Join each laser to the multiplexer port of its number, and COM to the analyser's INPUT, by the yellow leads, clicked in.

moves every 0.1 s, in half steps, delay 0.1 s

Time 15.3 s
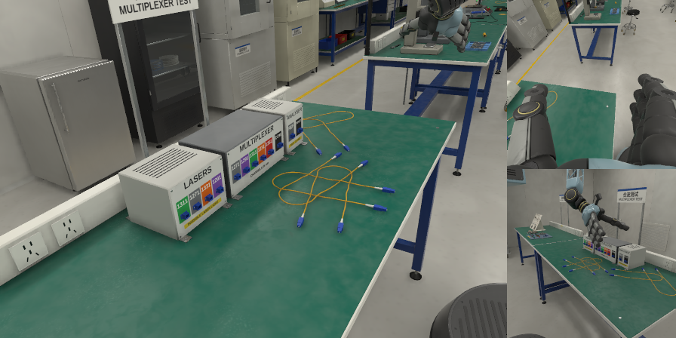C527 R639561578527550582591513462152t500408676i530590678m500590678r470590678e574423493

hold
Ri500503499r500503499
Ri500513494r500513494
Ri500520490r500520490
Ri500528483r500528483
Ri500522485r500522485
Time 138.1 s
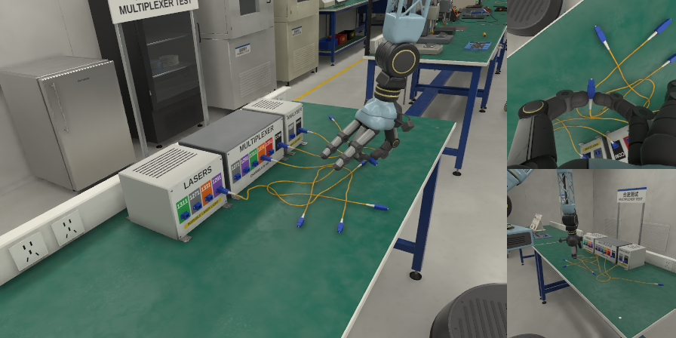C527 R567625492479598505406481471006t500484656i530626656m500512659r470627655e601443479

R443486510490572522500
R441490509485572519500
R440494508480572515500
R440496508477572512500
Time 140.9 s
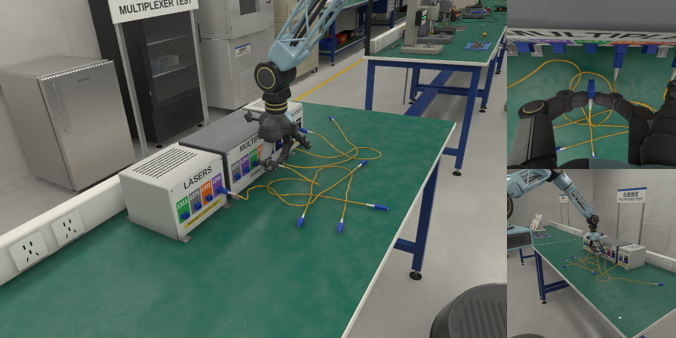C527 R507634506499600509558493581006t500484656i530626656m500512659r470627655e572481450

R473516514
R464516522
R463510524
R471500520
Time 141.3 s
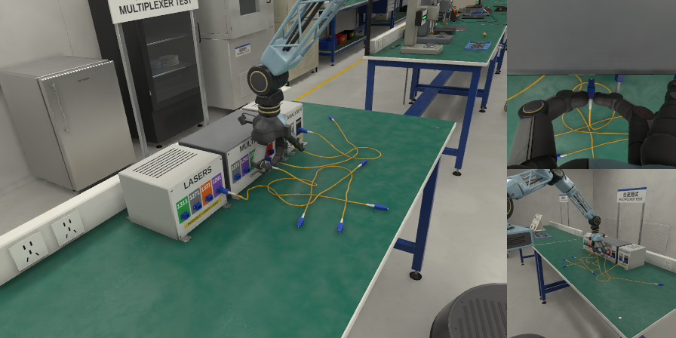C527 R501636509499600509558493581006t500484656i530626656m500512659r470627655e569487453

R481500513
R488500508
R489500507
R489498507
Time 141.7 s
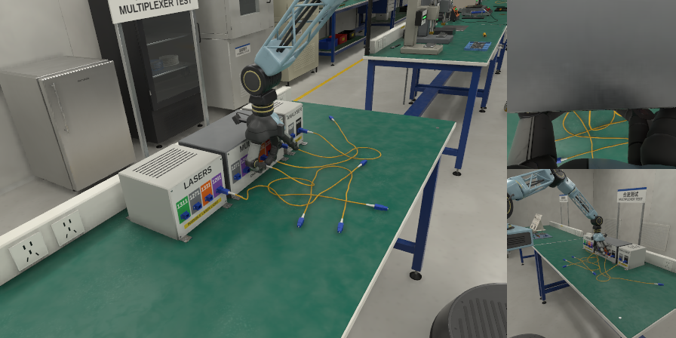C527 R498636511499600509558493581006t500484656i530626656m500512659r470627655e568489455

hold
hold
hold
hold
R489500507502500504500
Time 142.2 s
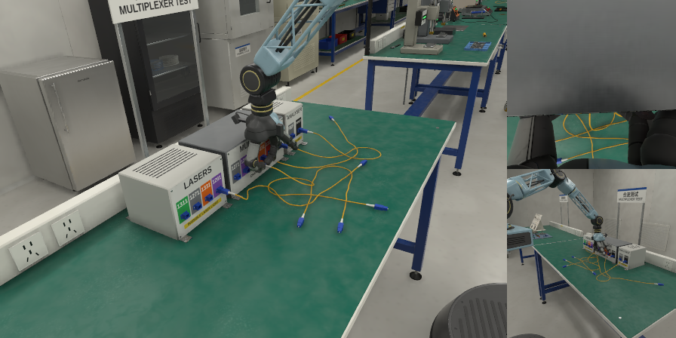C527 R498636511499600509559493581006t500484657i530626656m500512659r470627655e568489455

R485500509502502507500
R481500510502504507500
R480502512501504506500
R477502515502502504500
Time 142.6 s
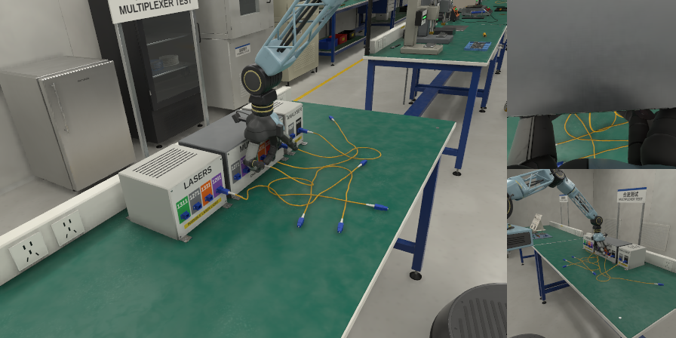C527 R497636512496599511561494579006t500484656i530626656m500513660r470627655e568489454

R477502515
R479502514
R481502513
R488502508
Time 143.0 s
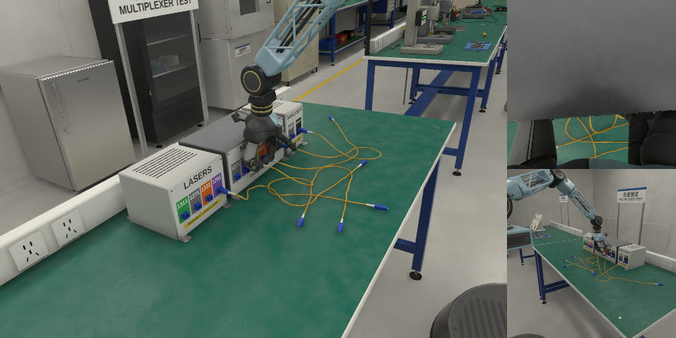C527 R496636512496599511561493579006t500484656i530626656m500513660r470627655e568490454

R495502503
R499502502
R503504500
R503504500
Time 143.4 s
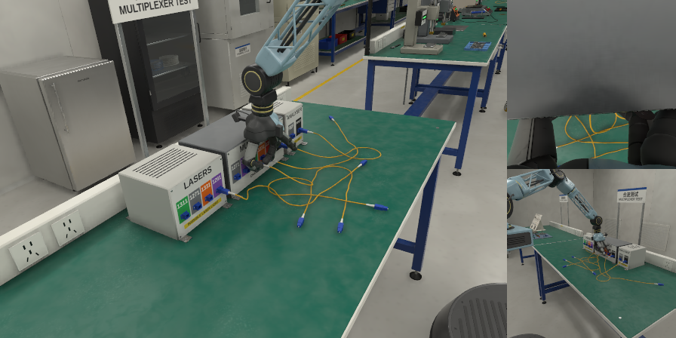C527 R497636512495599512561494579006t500484657i530626656m500512660r470627655e569488453

hold
hold
Rt500511494m500481489
Rt500499500m500499500
Rm500500501
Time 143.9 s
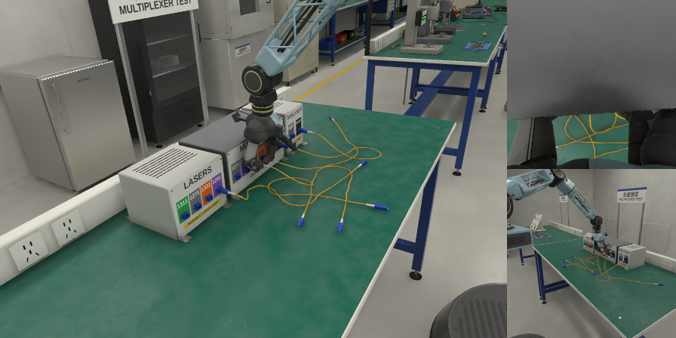C527 R497636512495599512561494579006t500483657i530626656m500513660r470627655e569488453

Rt500499500m500501500
hold
Rt500499499m500501499
Rt500495499m500505499
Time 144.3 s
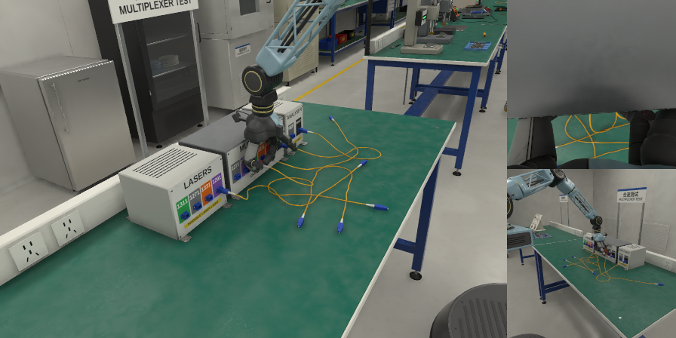C527 R497636512495599511561494579010t500482657i530626656m500515660r470627655e569488453

Rt500492501m500509500r500499501
Ri500499501m500509500
Rt500497501m500508500
Rt500500501m500506501r500499501
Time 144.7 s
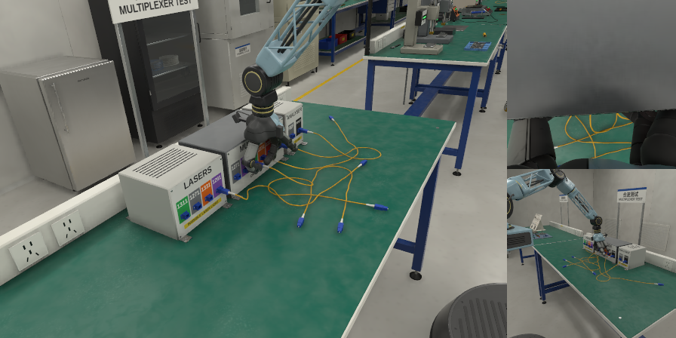C527 R497637512495599511561494579024t500475657i530625656m500522659r470626656e569489453

hold
R507494498
R518486491m500502502
R537474486499506504500m500500502
